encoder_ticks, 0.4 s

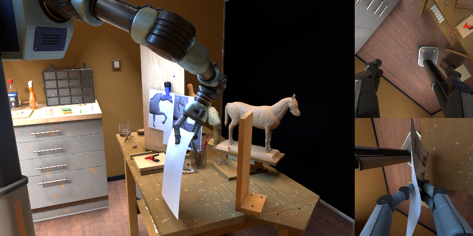R joints -25 70 92 91 -89 42, 249 -468 1037, -38 37 -85, 60 -60 -53, 0, tips 0 -6 146, 12 5 148, -12 5 148. L joints 14 125 137 -55 75 -51, 314 326 1377, 0 0 -100, 0 -100 0, 126, tips 0 75 145, 12 -74 147, -12 -74 147. Torso joints 939. Camera -561 -846 1353, 87 42 -25, 43 -90 -1
1769,2839,3095,3088,1032,2525,0,0,-6,146,12,5,148,-12,5,148,2202,3472,3612,1420,2905,1463,126,0,75,145,12,-74,147,-12,-74,147,939

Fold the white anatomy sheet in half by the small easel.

1779,2833,3170,3061,1113,2602,0,0,3,142,12,-5,143,-12,-4,144,2203,3470,3612,1419,2907,1463,126,0,75,145,12,-74,147,-12,-74,147,939
